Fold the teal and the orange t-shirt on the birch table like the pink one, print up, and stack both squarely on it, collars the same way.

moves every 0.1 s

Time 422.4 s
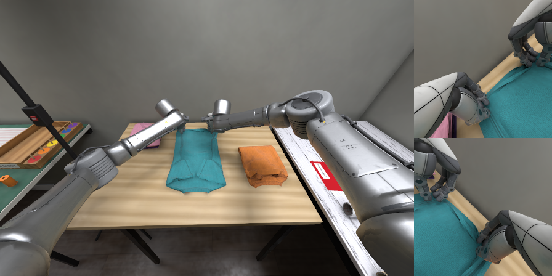C540 R506631427499600503476497597007t517539634i525562635m506562635r488563632e569550338 L463630425500600503490503401007t517461634i524438636m507438635r489437631e416588321

R500501508r500504500 L501501508r500496500
R500501509 L501501508501500500500
R501500509501500500500 L500500509502500500500
R501499510502500500500 L500499511
R501499512503500501500 L501500512502500500500
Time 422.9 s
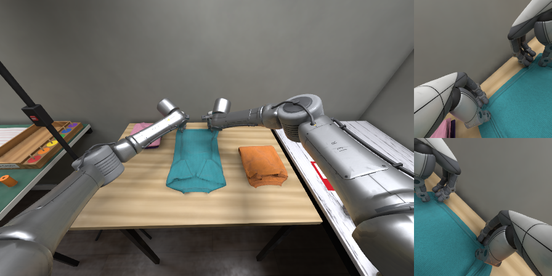C540 R506632433499600505476495597016t516535634i525566635m506566635r488567632e564553338 L463631431500600504489504401015t516465634i525434636m507434635r489433631e421586323

R500499513504500501500 L502500513503500500500
R500499513504500501500 L501499514504500500500
R500498513505500501500m500501500r500501500 L500499514505500499500i500499500r500499500
R500494511505500501500 L499496513506500499500
R501490508505500501500t500499500i500502500m500502500r500502500 L500493511506500500500t500501500m500499500
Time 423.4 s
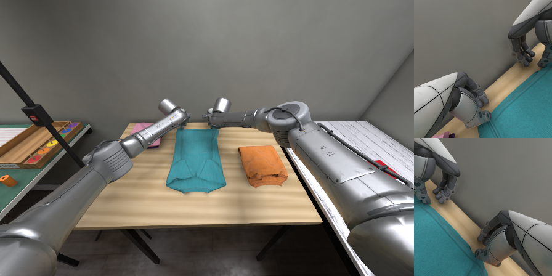C540 R505631441497599512476488596016t516535634i525566635m506567635r488567632e558558337 L463631439501599512489512401016t516465634i525434636m507434635r489433631e427584325

R501485504504500501500 L501487507505500500500i500499500r500499500
R503482501503501501500t500498500e501492500 L500482503504500499500
R503480498 L499480500t500501500i500498500m500499500r500499500
R503481496500500500500i500501500m500501500r500501500 L499482497500500500500i500499500
R503483495t500499500 L500483496t500502500i500499500m500498500r500499500
